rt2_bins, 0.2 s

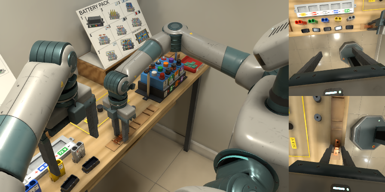R 542 -9 26, -1 -1 -100, -99 16 1, 38. L 451 288 291, 0 0 -100, 0 -100 0, 128. Base. Camera 81 565 803, 41 -67 -62, -85 -53 0

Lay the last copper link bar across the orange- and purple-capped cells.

0 128 128 128 129 128 128 255 128 128 128 128 128 128 0 128 128 128
